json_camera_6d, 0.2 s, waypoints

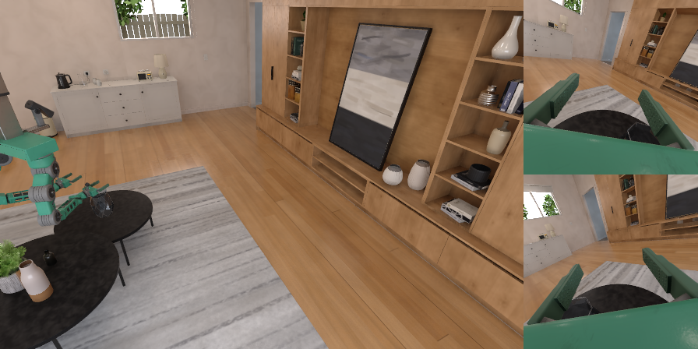R -1303 75 2395, 44 -49 76, 90 22 -37, 104. L -1594 10 2501, 37 -50 78, 93 18 -32, 104. Base. Camera 2021, 0 -86 -50
{"right": {"position": [-1.303, 0.075, 2.395], "rotation": [-0.013, -0.845, -0.535, 0.900, 0.224, -0.375], "gripper": 0.104}, "left": {"position": [-1.594, 0.010, 2.501], "rotation": [-0.021, -0.845, -0.535, 0.930, 0.180, -0.320], "gripper": 0.104}, "base": [0.000, 0.000, 0.000]}

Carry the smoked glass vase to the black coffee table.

{"done": true}
